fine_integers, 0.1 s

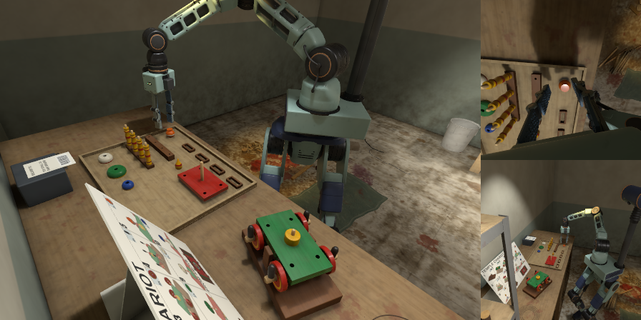R 64 -553 76, 1 0 -100, -94 34 -1, 52. Base. Camera 935 -157 535, -82 -9 -56, -14 99 4
6370,-55289,7640,-18005,25715,-116,5242,0,0,0

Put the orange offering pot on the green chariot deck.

6341,-55387,6879,-18068,25755,-178,5242,3,5,0
